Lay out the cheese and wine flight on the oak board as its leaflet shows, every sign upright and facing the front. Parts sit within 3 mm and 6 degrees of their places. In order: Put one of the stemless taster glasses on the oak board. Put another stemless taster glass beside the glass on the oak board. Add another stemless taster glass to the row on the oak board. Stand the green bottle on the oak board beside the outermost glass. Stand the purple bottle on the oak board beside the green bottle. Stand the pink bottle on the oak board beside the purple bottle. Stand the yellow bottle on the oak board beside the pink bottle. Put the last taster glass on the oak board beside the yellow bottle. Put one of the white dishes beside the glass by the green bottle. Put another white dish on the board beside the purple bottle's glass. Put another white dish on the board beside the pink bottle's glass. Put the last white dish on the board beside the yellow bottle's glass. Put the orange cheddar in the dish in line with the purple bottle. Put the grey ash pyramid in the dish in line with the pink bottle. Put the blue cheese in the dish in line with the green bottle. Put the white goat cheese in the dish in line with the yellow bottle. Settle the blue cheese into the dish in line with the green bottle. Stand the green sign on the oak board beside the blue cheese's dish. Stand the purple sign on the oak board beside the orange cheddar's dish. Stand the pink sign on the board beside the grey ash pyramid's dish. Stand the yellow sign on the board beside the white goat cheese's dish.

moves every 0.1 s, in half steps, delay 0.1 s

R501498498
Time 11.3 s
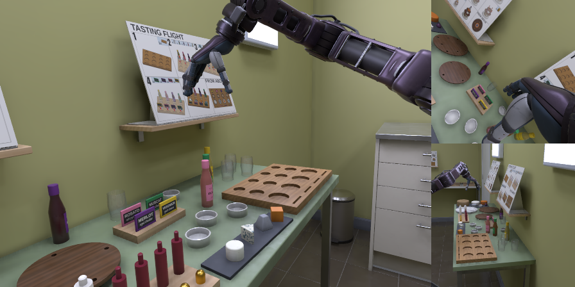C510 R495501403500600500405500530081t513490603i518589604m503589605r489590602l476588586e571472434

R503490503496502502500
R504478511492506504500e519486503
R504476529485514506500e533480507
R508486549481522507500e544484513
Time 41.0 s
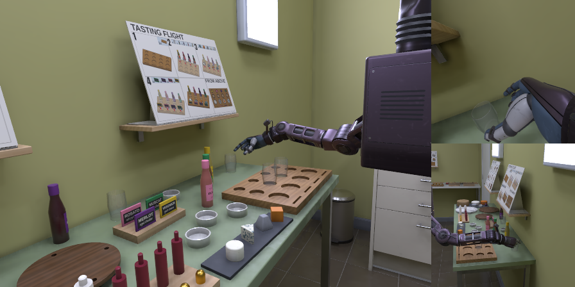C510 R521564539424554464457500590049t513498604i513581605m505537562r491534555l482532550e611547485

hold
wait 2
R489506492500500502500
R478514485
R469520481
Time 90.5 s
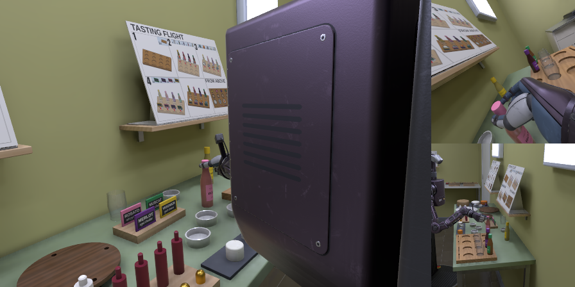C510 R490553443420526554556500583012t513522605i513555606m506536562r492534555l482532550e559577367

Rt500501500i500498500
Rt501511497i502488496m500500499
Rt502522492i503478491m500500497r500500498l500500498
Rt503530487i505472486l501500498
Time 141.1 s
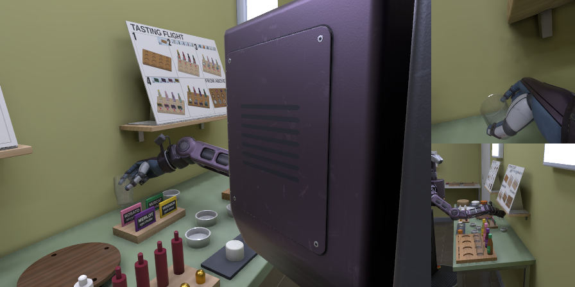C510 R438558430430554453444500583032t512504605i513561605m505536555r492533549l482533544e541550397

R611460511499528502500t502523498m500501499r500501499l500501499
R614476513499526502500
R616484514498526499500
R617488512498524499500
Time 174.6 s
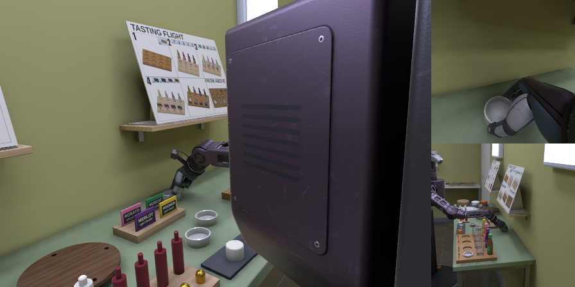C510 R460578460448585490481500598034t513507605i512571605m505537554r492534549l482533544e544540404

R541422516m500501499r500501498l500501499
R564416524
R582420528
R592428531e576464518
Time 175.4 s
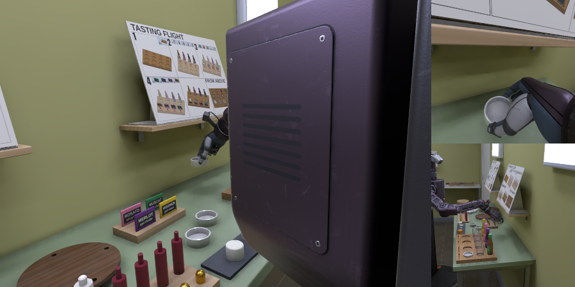C510 R488552471448585490481500598035t513507605i512570605m505538553r492535547l482534543e569528410

R602444529
R604444530
R605448527
R610458522
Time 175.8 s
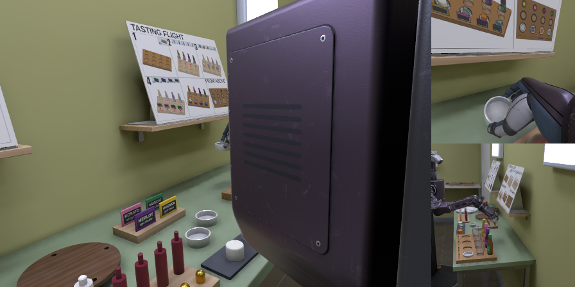C510 R509541477448585490481500598035t513507605i512570605m505538553r492535547l482534543e580523409

R614470518e558478487
R619484513e565482479
R620498507
R616518501
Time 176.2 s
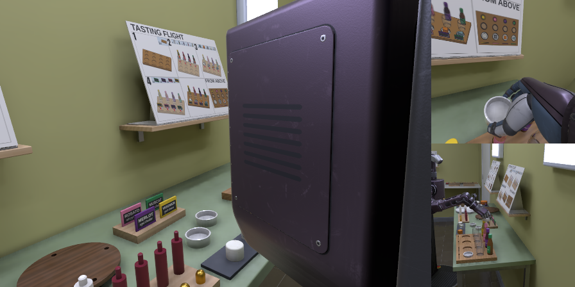C510 R531536481448585490481500598035t513507605i512570605m505538553r492535547l482534543e592519405

R613534494
R606550491
R602562489
R592572491
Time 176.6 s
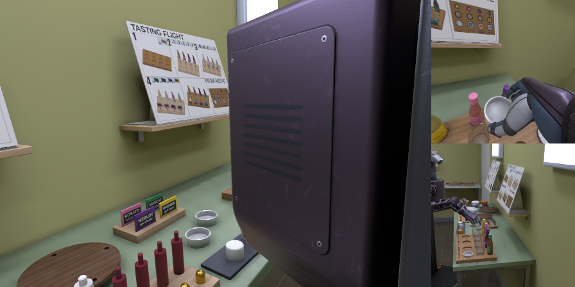C510 R556545480448585490481500598035t513507605i512570605m505538553r492535547l482534543e603521399

R584582498
R564592506
R543596513
R519586512
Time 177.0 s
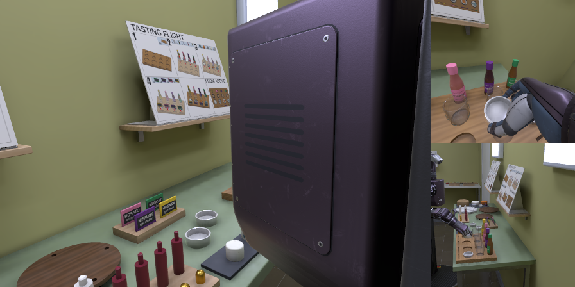C510 R569560481448585490481500598035t513507605i512570605m505538553r492535547l482534543e604527396

R505566507
R499534502
R500512500
hold
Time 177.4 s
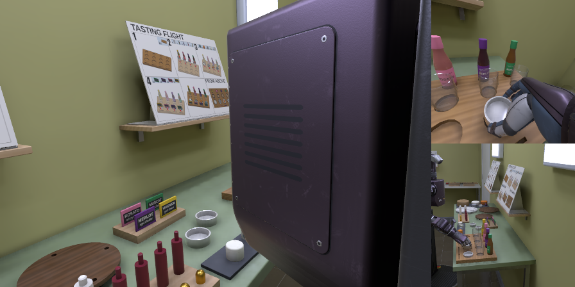C510 R570572482448585490481500598035t513507605i512570605m505538553r492535547l482534543e600531398

hold
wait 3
R497500496
R495504497502500501500
R496506498
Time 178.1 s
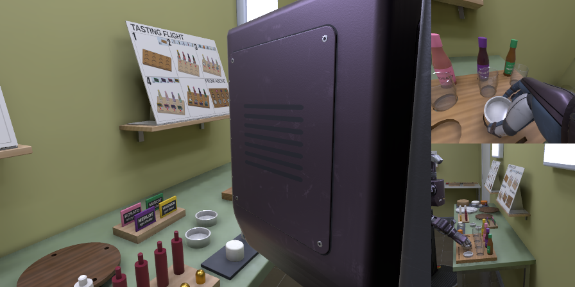C510 R570572482448585490481500598035t513507605i512570605m505538553r492535547l482534543e600531398

R496506498
R499506497
R497508496
R499510497
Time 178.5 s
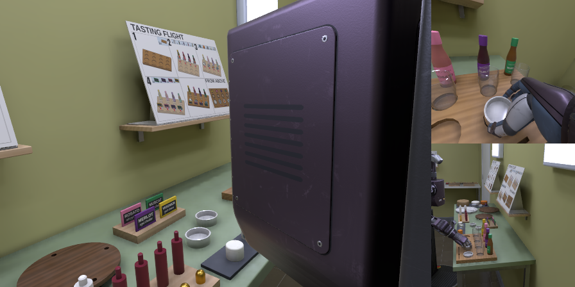C510 R570574483448585490481499598035t513507605i512570605m505538553r492535547l482534543e599532398

R499508497
R499504497
hold
hold
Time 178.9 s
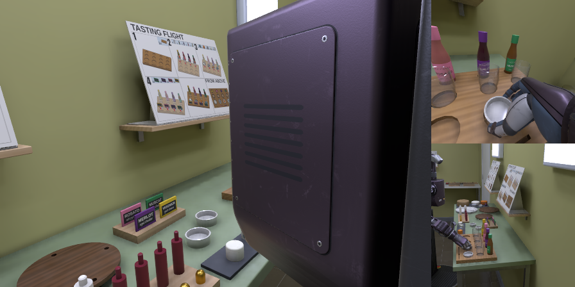C510 R570576483447585490481499598035t513507605i512570605m505538553r492535547l482534543e599532398

Rt500515499i502485499r500501500l500501500
R499496497t500505500i501495500
Rt500499500i500501500r500499500l500499500
R499494497t500497500i499503500r500499500l500499500
R505486498t500495500i499505500
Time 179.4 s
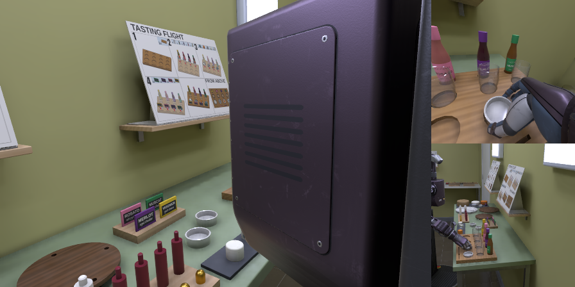C510 R570576483447585490481499598037t512505605i512572606m505538553r492535548l482534543e599532398

R512474499t500493500i500508500m500499504r500500502l500500502
R515456501t501495500i501506500m500499506r500499505l501499503
R513444500i501503500m500499506l501499505
R507448499m500500505
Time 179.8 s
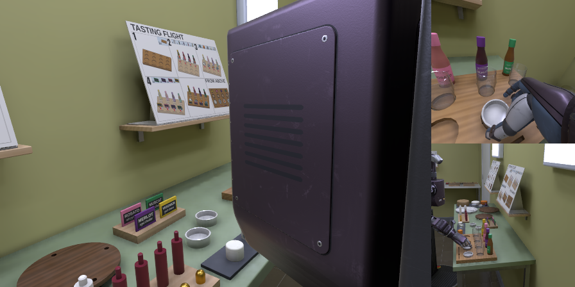C510 R572570483447585490481499598047t512499605i512580606m505537558r492534551l482533545e601529398

R502460496r500500502l500500503
R499476497m500500502r500500502l500500502
hold
Rm500500501r500500502l500500501
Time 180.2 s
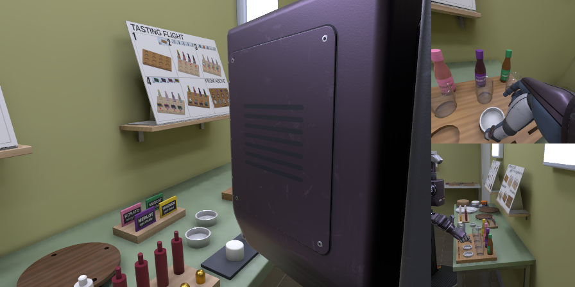C510 R573563483448585490481499598047t513499605i512580606m505537561r492534554l482533549e602527398

hold
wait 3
R497500496
hold
hold
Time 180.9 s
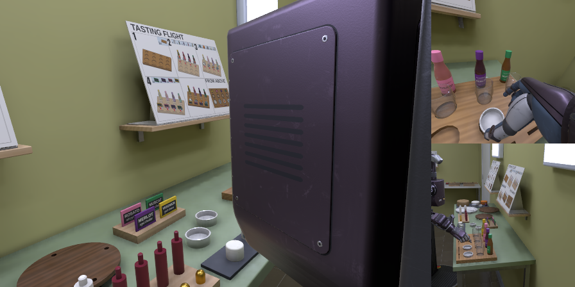C510 R573563483447585490481499598047t513499605i512580606m505537562r492534555l482533550e602527398

hold
R499494497e502490501
R499486497e502482501
R499474497e500472500
R497460496e499462502
